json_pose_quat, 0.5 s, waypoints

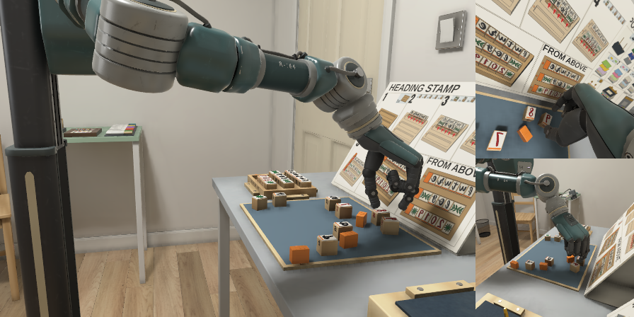R 572 -381 62, -1 2 -100, 95 -32 -2, 16, tips 15 25 124, 15 69 125, 6 43 74, -10 40 66, -21 39 60. Base. Camera 196 -936 263, 19 96 -20, 98 -19 0
{"arm": {"position": [0.572, -0.381, 0.062], "rotation": [0.012, -0.813, -0.582, -0.002], "gripper": 0.016, "thumb": [0.015, 0.025, 0.124], "index": [0.015, 0.069, 0.125], "middle": [0.006, 0.043, 0.074], "ring": [-0.010, 0.040, 0.066], "little": [-0.021, 0.039, 0.060]}, "base": [0.000, 0.000, 0.000]}

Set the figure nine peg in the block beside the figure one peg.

{"arm": {"position": [0.573, -0.382, 0.057], "rotation": [0.007, -0.815, -0.579, -0.001], "gripper": 0.018, "thumb": [0.015, 0.023, 0.124], "index": [0.015, 0.070, 0.125], "ring": [-0.010, 0.041, 0.066], "little": [-0.021, 0.039, 0.059]}}
